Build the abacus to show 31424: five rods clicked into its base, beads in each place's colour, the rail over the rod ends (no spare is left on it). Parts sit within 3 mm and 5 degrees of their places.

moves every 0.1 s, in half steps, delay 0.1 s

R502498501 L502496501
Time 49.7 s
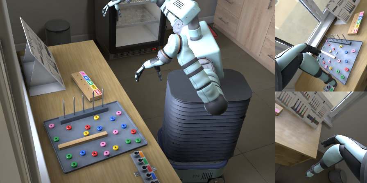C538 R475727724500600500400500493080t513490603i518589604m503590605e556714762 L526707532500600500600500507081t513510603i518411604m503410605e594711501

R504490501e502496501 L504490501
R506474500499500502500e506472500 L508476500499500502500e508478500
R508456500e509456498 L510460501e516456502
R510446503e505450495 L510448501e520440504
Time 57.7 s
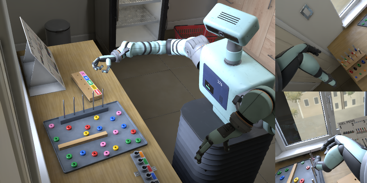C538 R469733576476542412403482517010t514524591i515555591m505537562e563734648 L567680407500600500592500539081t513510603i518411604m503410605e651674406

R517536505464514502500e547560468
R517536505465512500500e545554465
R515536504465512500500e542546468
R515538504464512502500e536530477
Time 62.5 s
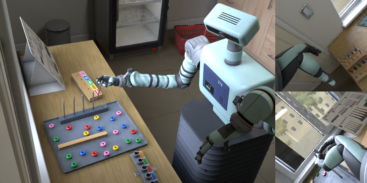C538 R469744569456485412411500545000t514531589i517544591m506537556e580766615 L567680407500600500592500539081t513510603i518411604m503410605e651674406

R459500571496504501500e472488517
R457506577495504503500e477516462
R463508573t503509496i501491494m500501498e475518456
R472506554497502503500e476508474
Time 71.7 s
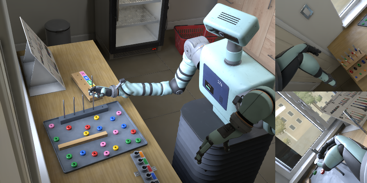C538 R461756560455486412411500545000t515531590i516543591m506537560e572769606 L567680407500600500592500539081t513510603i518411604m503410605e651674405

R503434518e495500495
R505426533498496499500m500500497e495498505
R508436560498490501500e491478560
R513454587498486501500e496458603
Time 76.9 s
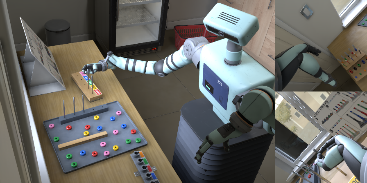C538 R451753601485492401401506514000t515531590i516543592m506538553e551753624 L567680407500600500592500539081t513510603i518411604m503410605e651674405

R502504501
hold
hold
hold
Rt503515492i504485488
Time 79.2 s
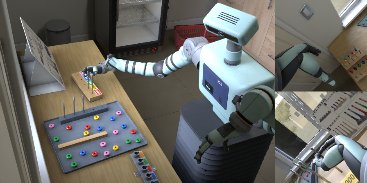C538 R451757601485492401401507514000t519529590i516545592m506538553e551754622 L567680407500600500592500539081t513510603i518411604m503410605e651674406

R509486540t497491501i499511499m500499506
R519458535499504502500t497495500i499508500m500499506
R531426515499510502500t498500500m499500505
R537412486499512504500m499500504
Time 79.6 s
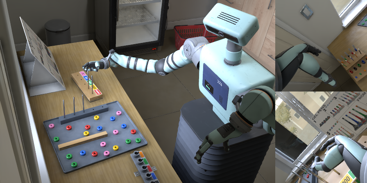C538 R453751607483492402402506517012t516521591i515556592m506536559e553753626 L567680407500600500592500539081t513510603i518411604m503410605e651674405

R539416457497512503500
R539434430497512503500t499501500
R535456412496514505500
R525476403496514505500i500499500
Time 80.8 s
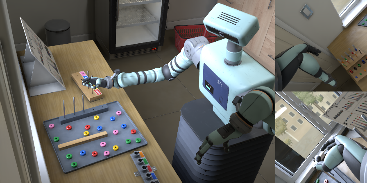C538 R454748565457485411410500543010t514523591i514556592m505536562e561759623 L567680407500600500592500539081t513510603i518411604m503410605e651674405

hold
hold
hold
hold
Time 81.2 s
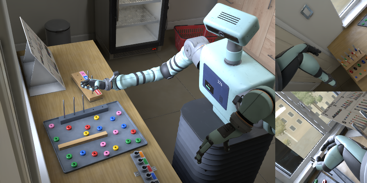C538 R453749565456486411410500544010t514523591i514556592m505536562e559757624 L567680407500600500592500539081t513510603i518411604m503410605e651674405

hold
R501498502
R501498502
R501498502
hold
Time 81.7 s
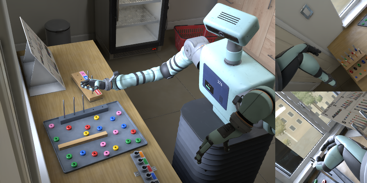C538 R453750565456486411410500544010t514523591i514556592m505536562e559757624 L567680407500600500592500539081t513510603i518411604m503410605e651674405

hold
R498510485
R497522468
R495526459500502500500
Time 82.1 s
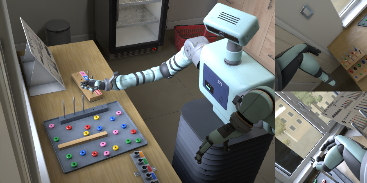C538 R453751564456486411410500544010t514523591i514556592m505536562e558757624 L567680407500600500592500539081t513510603i518411604m503410605e651674405

R492526456
R490518462
R489506472
R496500486
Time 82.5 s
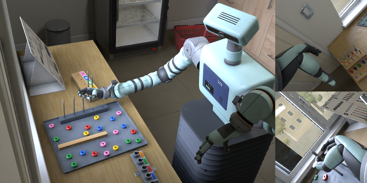C538 R451756555455486412411500545010t514523591i514556592m505536562e555760616 L567680407500600500592500539081t513510603i518411604m503410605e651674405

R501498496
hold
hold
R498496501
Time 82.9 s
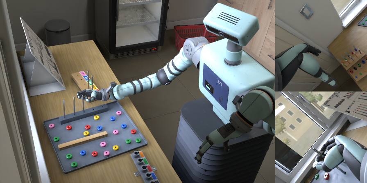C538 R450757552455486412411500545010t514523591i514556592m505536562e554761614 L567680407500600500592500539081t513510603i518411604m503410605e651674405

R496496501
hold
hold
hold
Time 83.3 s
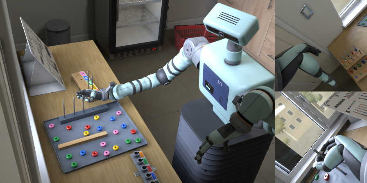C538 R449757552455486412411500545010t514523591i514556592m505536562e554760614 L567680407500600500592500539081t513510603i518411604m503410605e651674405

hold
Rt500502500i500497500
Rt501504500i501495500
Ri501495500
Rt500503500i501494500
Rt500502500i501494500
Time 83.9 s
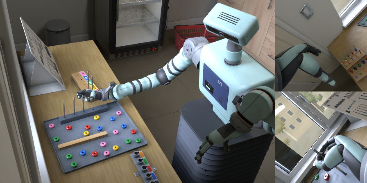C538 R449757552455486412411500545005t515526591i515551592m505536562e554760614 L567680407500600500592500539081t513510603i518411604m503410605e651674405

Ri500494500
Rt500502499i500494499
Rt500503500i500495499
Rt500504500
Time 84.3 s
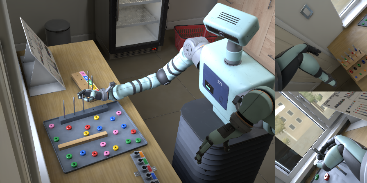C538 R449757552455486412411500545000t515528590i516545592m505536562e554760614 L567680407500600500592500539081t513510603i518411604m503410605e651674405

Rt500501499
Rt500505497i501495496m500500498
Rt501508494i502491493m500500497
R502494501t501511495i502490494
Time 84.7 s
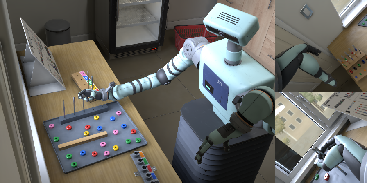C538 R449757552455486412411500545000t515531590i516542590m505536561e554760614 L567680407500600500592500539081t513510603i518411604m503410605e651674405

R500472500m500500497
R499446502
R498428516499498502500t501510495i502491494m500500497e520532423
R492418535499498502500t501511495
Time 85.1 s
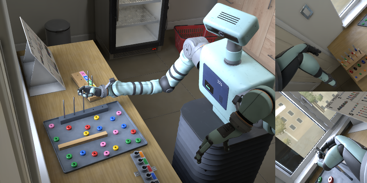C538 R449749553456486411410500545000t515532590i517540591m505536557e558766604 L567680407500600500592500539081t513510603i518411604m503410605e651674405

R482416557499496502500i502492494m500500498
R475424574498494501500m500500498
R471440587498494501500e461456580
R468460597498494501500m500501498e467454572
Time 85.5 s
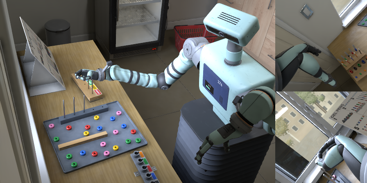C538 R444732566459485410409500541000t515533590i516541591m505536554e553763607 L567680407500600500592500539081t513510603i518411604m503410605e651675405

R470484604498494501500e476468539
R478504606498494501500e481484509
R493524604495494503500t501505497i501496497m500501498
R505540599495494503500t500501499i500500499
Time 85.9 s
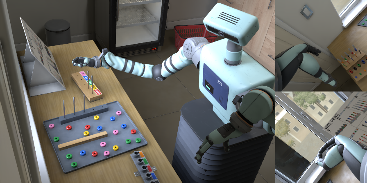C538 R439731588464483408407499536000t514533590i516541591m505537553e548756617 L567680407500600500592500539081t513510603i518411604m503410605e651675405

R518552590498494501500t500500499m500500501
R527556580498494501500i500500499m500499503
R524546561m500499504
R516530540500496500500m500499503
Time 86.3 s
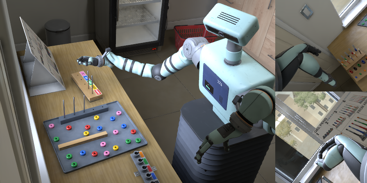C538 R442742605469480407405499532000t514532590i516542591m505538553e548756618 L567680407500600500592500539081t513510603i518411604m503410605e651675405

R507514519m500500503
hold
R502498501
hold
R502494499
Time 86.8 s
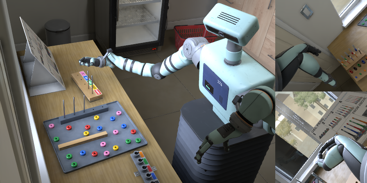C538 R444746611470480407405499531000t514532590i516542590m505537557e548755619 L567680407500600500592500539081t513510603i518411604m503410605e651674405

R504484485500502500500t501499500i500502500m500500502
R510472465500504500500t500494501i499509501m500499503
R515458446501504498500t500491502i498513501m500500504
R519448433502504499500t500492501m500500504
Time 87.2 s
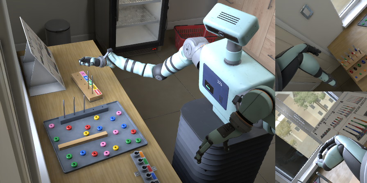C538 R445743607469481407405499532000t515531590i516545591m505537558e550757618 L567680407500600500592500539081t513510603i518411604m503410605e651674405

R522448421502506501500m500500502
R522456415502506501500m500500502
R523472411502506499500m500500501
R524488409501506498500
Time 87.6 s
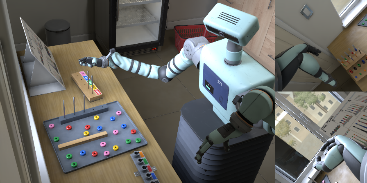C538 R448734593465483408407499536010t515523591i514555592m505536562e557759619 L567680407500600500592500539081t513510603i518411604m503410605e651674405

R525510413500506500500
R522532421502506501500
R517556440502506499500
R511570462502506499500
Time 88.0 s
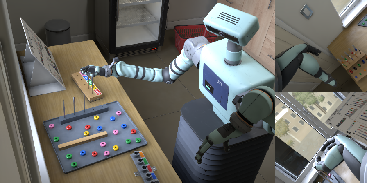C538 R453735573460484410409500541010t515523591i514556592m505536563e561762617 L567680407500600500592500539081t513510603i518411604m503410605e651674406

R506562479502506499500e515514477
R503540490e511514470
R503518497
hold
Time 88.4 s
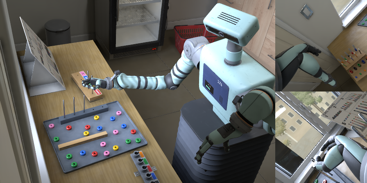C538 R454749565456486412411500545010t515523591i514556592m505536563e565766610 L567680407500600500592500539081t513510603i518411604m503410605e651674405

hold
hold
R500510485
R499524468
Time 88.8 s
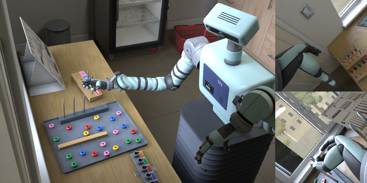C538 R455750565456486411411500545010t515523591i514556592m505536563e565766609 L567680407500600500592500539081t513510603i518411604m503410605e651674405

R496528457
R492526454
R490518462
R491506473
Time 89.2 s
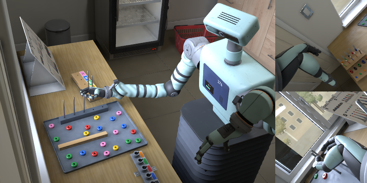C538 R453756555456486411410500545010t515523591i514556592m505536563e565769599 L567680407500600500592500539081t513510603i518411604m503410605e651674405

R496500486
hold
hold
R501496502
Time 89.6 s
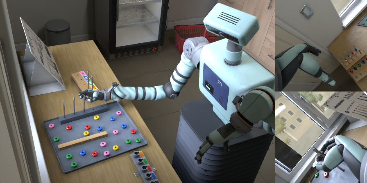C538 R452757552456486411411500545010t515523591i514556592m505536563e563769595 L567680407500600500592500539081t513510603i518411604m503410605e651674405

hold
hold
Rt500503500i500497500
Rt500505500i501495500
hold
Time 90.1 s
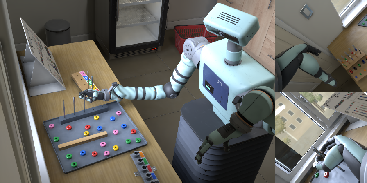C538 R452757552456486411411500545009t515524591i515554592m505536563e563769596 L567680407500600500592500539081t513510603i518411604m503410605e651674405

Ri501495500
Ri500495500
Rt500501500i500495500
Rt500502500i500495500
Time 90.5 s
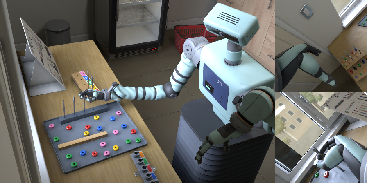C538 R452757552456486411411500545002t515528591i515549592m505536563e563769596 L567680407500600500592500539081t513510603i518411604m503410605e651674405

Rt500503500i501495500
Rt500504500
Rt500504500i500500499
Rt500503497i500496497m500500499
Rt501507495i502492494m500500497
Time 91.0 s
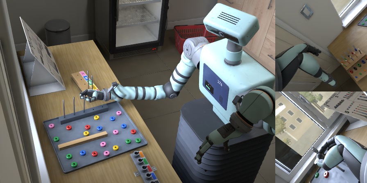C538 R452757553456486411411500545000t515531591i516545593m505536563e563769596 L567680407500600500592500539081t513510603i518411604m503410605e651674405

R502494501t501509493i502489493
R501476502t501509495m500500497e494496513
R501454502m500500497e489496516
R497436510
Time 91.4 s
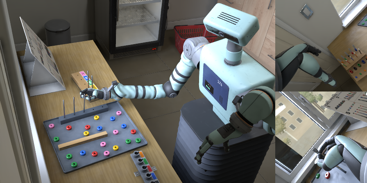C538 R452754552456486411411500545000t515531590i517544591m505537559e563769597 L567680407500600500592500539081t513510603i518411604m503410605e651674405

R492424523499498502500t502510495m500500497
R484422541499496502500
R479426559498496501500
R473436571498494501500m500500498
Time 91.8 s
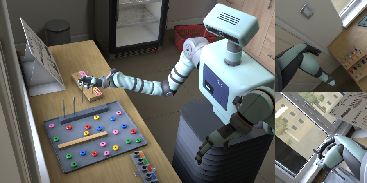C538 R449739559458486411410500543000t514531590i517544591m505537556e559768597 L567680407500600500592500539081t513510603i518411604m503410605e651675405

R469446581498494501500e460464568
R467466588498494501500e465464557
R467486593498496501500m500501498e470468539
R473502594498496501500e476478518
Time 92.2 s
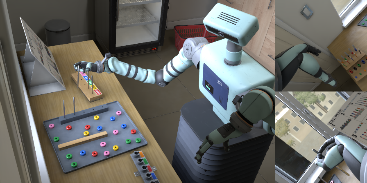C538 R442730577462484409408500538000t515531590i517544591m505537554e551761611 L567680407500600500592500539081t513510603i518411604m503410605e651675405

R484516593498494501500e479488502
R498532589498494501500
R509544584498496501500
R519550578498496501500
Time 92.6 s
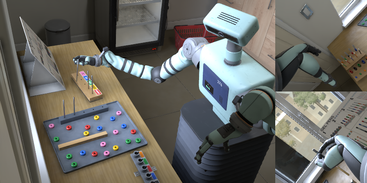C538 R440735596466482408406499534000t515531590i517544591m505538553e547757613 L567680407500600500592500539081t513510603i518411604m503410605e651675405

R522550569498496501500
R519538551499496502500
R513524533
R508512515
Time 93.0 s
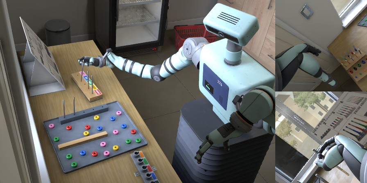C538 R444745610469480407405498532000t515531590i517544591m505538553e547756616 L567680407500600500592500539081t513510603i518411604m503410605e651675405

hold
R502496501
hold
hold
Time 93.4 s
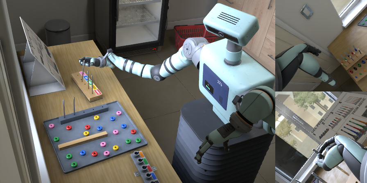C538 R444746611469480407405498532000t515531590i517544591m505538553e547756616 L567680407500600500592500539081t513510603i518411604m503410605e651675405

hold
hold
R502496499500498500500
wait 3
R502500501502500492500t503510495
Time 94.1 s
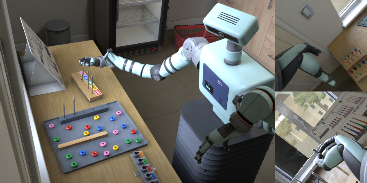C538 R444746611470480407405499531000t515531590i517544591m505538553e547756617 L567680407500600500592500539081t513510603i518411604m503410605e651675405

R503504503506500485500
R505506504507500483500
R506504502506500485500
R504502501
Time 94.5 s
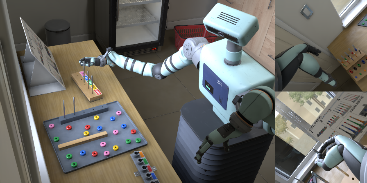C538 R444747611469486406405506531000t515532590i517544591m505538553e549755620 L567680407500600500592500539081t513510603i518411604m503410605e651675405

hold
hold
hold
hold
R499500502501500498500
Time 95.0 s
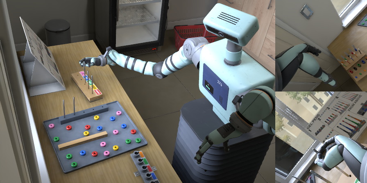C538 R445748611468489406405509531000t515532590i517544591m505538553e550755621 L567680407500600500592500539081t513510603i518411604m503410605e651675405

R499504504
R497504503
R498504501
R500506500
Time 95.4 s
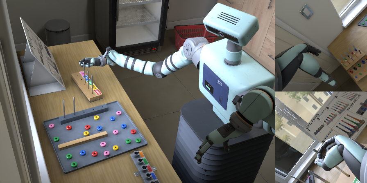C538 R444749612468489406405510531000t515532590i517544591m505538553e549754621 L567680407500600500592500539081t513510603i518411604m503410605e651675405

R500506500
R500506500
R502508501
R502512501
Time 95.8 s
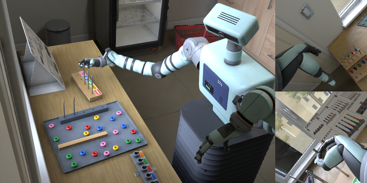C538 R443751611468489406405509531000t516532590i517544591m505538553e548754620 L567680407500600500592500539081t513510603i518411604m503410605e651675405

R499498502
R499496502
hold
R504496501
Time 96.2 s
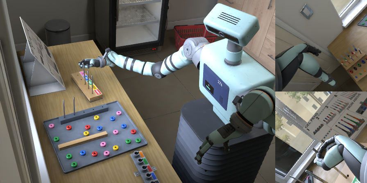C538 R443751611468490406405510531000t517531590i517544591m505538553e548754620 L567680407500600500592500539081t513510603i518411604m503410605e651674405

hold
hold
R502486501
R502476499
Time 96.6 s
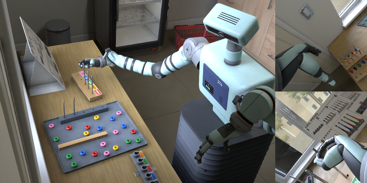C538 R444751611468489406405510531000t517531590i517544591m505538553e549754620 L567680407500600500592500539081t513510603i518411604m503410605e651675405

R502482499
R502490501
hold
hold
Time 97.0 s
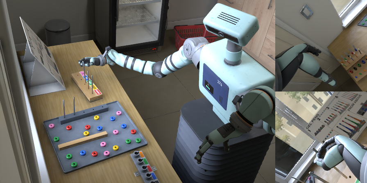C538 R444748611468490406405510531000t517531590i517544591m505538553e549754622 L567680407500600500592500539081t513510603i518411604m503410605e651675405

R504498499503500505500
R506500500506500510500
R506500502507500510500
R504500501508500509500
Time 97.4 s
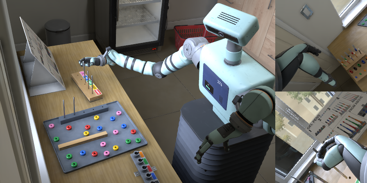C538 R444748611468490406405507531000t517531590i517544591m505538553e549754621 L567680407500600500592500539081t513510603i518411604m503410605e651675405

hold
hold
hold
R504498501
R502504501
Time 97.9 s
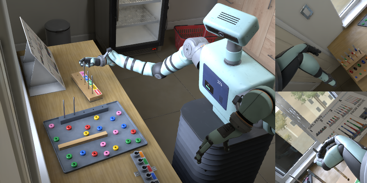C538 R444749611469492405405501531000t517531590i517544591m505538553e549755620 L567680407500600500592500539081t513510603i518411604m503410605e651675405

R502506501
R501506498
R501506498
R500506500
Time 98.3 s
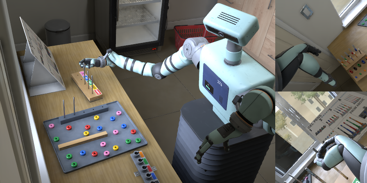C538 R444751611469493405405501531000t517531590i517544591m505538553e549755619 L567680407500600500592500539081t513510603i518411604m503410605e651675405

R500506500
R502506501
R502506501
R502506501
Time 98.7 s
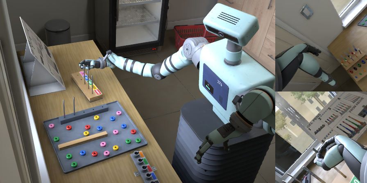C538 R444753611469493405405501531000t517531590i517544591m505538553e548755619 L567680407500600500592500539081t513510603i518411604m503410605e651675405

R502506501
R502508501
hold
R502500501
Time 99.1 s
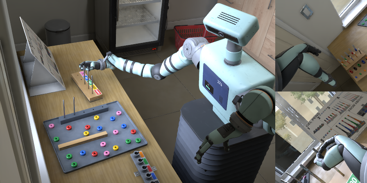C538 R444755611469492405405501531000t517531590i517544591m505538553e547755618 L567680407500600500592500539081t513510603i518411604m503410605e651675405

hold
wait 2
Rt501516489i502486490
R502498501t502520485i504482486
R502502501i504481485
